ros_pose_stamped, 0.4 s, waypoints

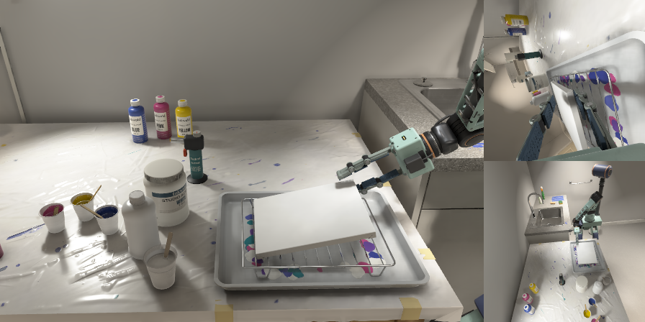R 464 -239 112, 85 -6 -52, -52 1 -85, 46. Camera 739 607 652, -1 -87 -49, -100 2 -1
pose: {position: {x: 0.4637, y: -0.2385, z: 0.1118}, orientation: {x: -0.604, y: 0.629, z: -0.361, w: 0.330}}
gripper: {position: 0.0461}

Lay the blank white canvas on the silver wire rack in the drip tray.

pose: {position: {x: 0.4569, y: -0.2368, z: 0.0832}, orientation: {x: -0.637, y: 0.659, z: -0.297, w: 0.267}}
gripper: {position: 0.0574}
